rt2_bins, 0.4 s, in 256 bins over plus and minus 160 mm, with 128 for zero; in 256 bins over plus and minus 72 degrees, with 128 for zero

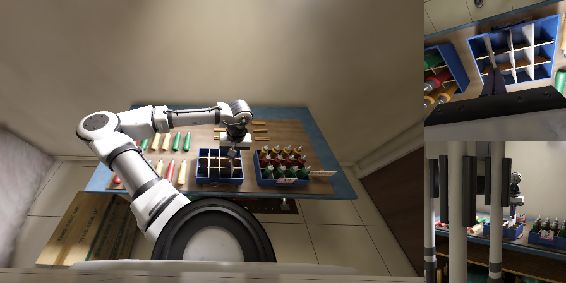R 574 -75 925, -5 0 -100, 1 100 0, 2. Base. Camera 244 1 1451, 61 1 -79, 2 -100 0

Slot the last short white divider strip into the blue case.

0 126 128 121 128 125 128 255 128 128 128
